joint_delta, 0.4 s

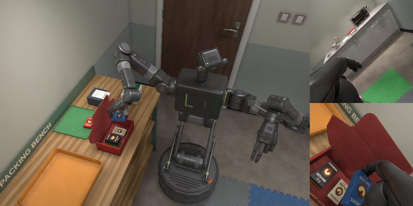R joints 7 127 1 133 93 -93 119, 284 -460 198, -15 3 -99, 17 -98 -6, 79, tips 15 0 125, 24 94 126, 6 94 125, -10 43 56, -22 42 51. L joints 108 67 -53 109 84 -94 32, 444 282 417, 21 -1 -98, -97 15 -21, 96, tips 15 12 123, 24 -106 124, 6 -106 125, -10 -40 66, -21 -39 60. Torso joints 253. Base. Camera 1175 45 1311, -68 -21 -70, -32 95 2

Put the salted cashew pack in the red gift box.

R370447472527385509641485t501511500i500495501m500494500r500500500l500500500 L499502500501500502500500t500500500r500500500l500500500 B500500500
